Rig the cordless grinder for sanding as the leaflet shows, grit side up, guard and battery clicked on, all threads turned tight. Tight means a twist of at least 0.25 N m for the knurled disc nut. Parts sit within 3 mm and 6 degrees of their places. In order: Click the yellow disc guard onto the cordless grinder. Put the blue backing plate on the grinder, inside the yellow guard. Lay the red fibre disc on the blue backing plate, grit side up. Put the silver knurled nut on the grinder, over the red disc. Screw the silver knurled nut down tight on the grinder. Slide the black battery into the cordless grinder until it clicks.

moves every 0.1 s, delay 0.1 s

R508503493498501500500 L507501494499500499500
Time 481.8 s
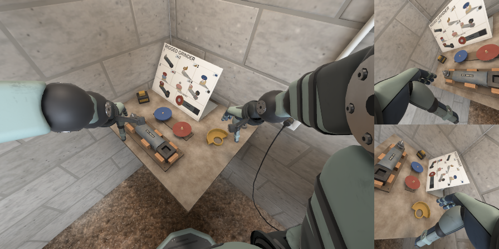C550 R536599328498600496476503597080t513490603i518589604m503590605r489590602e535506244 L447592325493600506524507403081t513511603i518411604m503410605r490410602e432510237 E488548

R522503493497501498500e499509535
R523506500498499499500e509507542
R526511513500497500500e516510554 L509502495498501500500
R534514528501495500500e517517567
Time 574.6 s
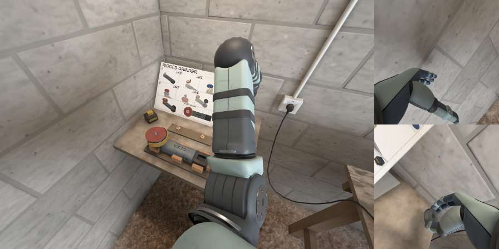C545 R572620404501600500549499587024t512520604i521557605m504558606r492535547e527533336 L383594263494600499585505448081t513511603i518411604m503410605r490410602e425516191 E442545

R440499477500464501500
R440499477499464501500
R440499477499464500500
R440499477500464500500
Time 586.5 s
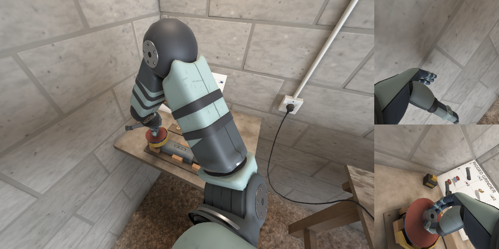C545 R463627367500600500505500600025t514518605i521556606m505557606r492536546e491522313 L383594263494600499585505448081t513511603i518411604m503410605r490410602e426516191 E442545

R501500497500561500500t501514497m500492497
R501500497500562500500
R500500497500561500500
R501500497500561500500
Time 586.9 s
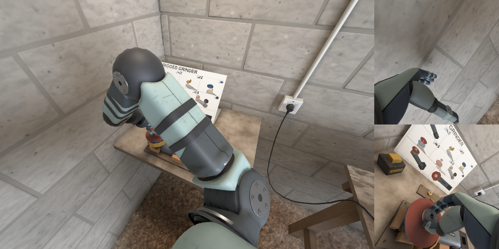C545 R464627366501600501580499560025t514517605i520555606m505556606r492536546e478533313 L383594263494600499585505448081t513511603i518411604m503410605r490410602e426516191 E442545

R501500498500561501500
R501500498500559501500
R500500498500549501500
R500500498500536501500
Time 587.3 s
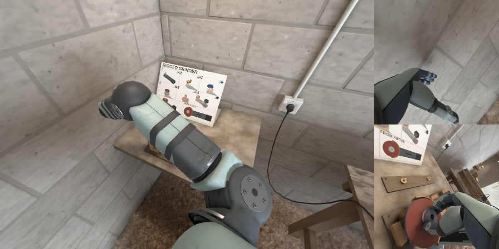C545 R464627366501600501597499476025t512516605i520554605m505555606r492536546e469552318 L383594263494600499585505448081t513511603i518411604m503410605r490410602e426516191 E442545

R500500499500520500500
hold
R501499499500501500500
hold
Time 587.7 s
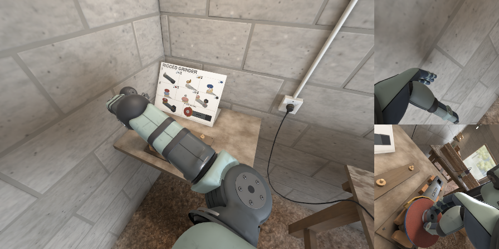C545 R463627366501600501583500445025t512517605i520554605m505556606r492536546e468560320 L383594263494600499585505448081t513511603i518411604m503410605r490410602e426516191 E442545

Rt502513497i499492498m500495498
R500500499500496501500t501505499i499497499m500498499
R500500500500491501500t500499500i500501500m500501500
R500500500500474500500
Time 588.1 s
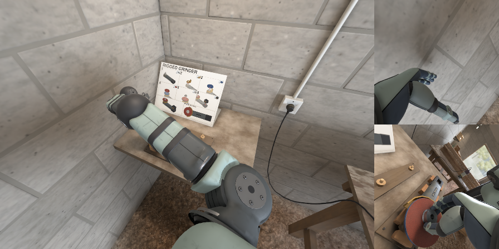C545 R463627365501600501584500446026t512517605i521555606m505556606r492536546e468560320 L383594263494600499585505448081t513511603i518411604m503410605r490410602e426516191 E442545

R501501500500455500500t499499500m500501500
R501500499500444500500t500499500i500500499m500501500
R501500499500442500500t500497500i500501500m500503500e519453492
R500500499500441500500t500494500i500507500m500508500r500499502
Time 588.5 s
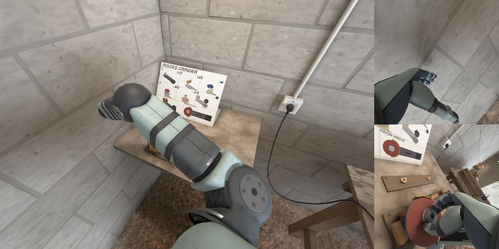C545 R463628366501600501600499497029t512515605i521557606m505557606r492536546e471549318 L383594263494600499585505448081t513511603i518411604m503410605r490410602e426516191 E442545

R500500498500441500500i499511500m500510500r500498505
R500499498500442500500t500498500i499511499m500506500r500498507
R501499499500443500500t500501500i499505500
R501499500500443500500i500499500r500500504
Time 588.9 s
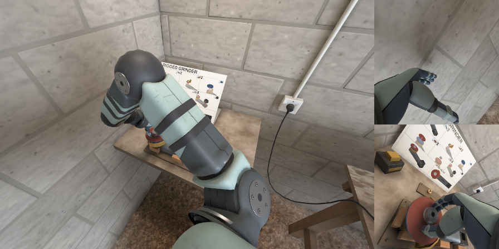C545 R463628366501600501568499573044t512510605i520567605m505566606r492534551e480531313 L383594263494600499585505448081t513511603i518411604m503410605r490410602e426516191 E442545

R501499500500442501500
R501499500500442501500t500501500
R501500499500442500500e544489517
R501500499500444500500e531493511
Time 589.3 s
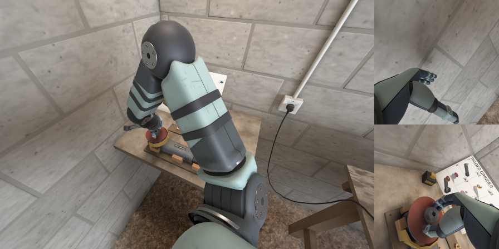C545 R463628366501600500492500600042t512512605i520567605m505566606r492534555e495522316 L383594263494600499585505448081t513511603i518411604m503410605r490410602e426516191 E442545

R501499500500446500500e525499512
R500498500500445500500
R499498499500443501500
R500498499500441501500
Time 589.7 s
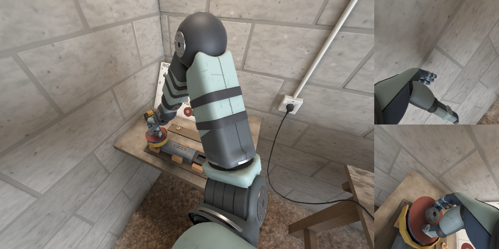C545 R463628366502600500424502564042t512512605i520567605m505567606r492534555e509521322 L383594263494600499585505448081t513511603i518411604m503410605r490410602e426516191 E442545

R501499500500441501500
R500499499500441500500
R500499499500441500500
R500499498500441500500
